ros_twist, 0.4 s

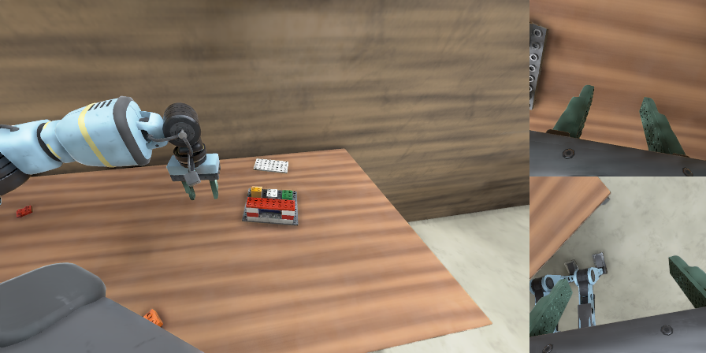R 362 -350 201, 1 0 -100, 0 -100 0, 110. L 491 315 70, 0 0 -100, -42 91 0, 53. Base. Head 21 42. Camera 222 30 456, 69 27 -67, 36 -93 0

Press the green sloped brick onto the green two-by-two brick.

right_twist: {linear: {x: 0.000, y: 0.000, z: 0.000}, angular: {x: 0.00, y: 0.00, z: 0.00}}
right_gripper: {position: 0.110}
left_twist: {linear: {x: 0.000, y: 0.000, z: 0.000}, angular: {x: 0.00, y: 0.00, z: 0.00}}
left_gripper: {position: 0.053}
cmd_vel: {linear: {x: 0.003, y: -0.070}, angular: {z: 0.172}}
head: {pan: 0.00, tilt: 0.00}
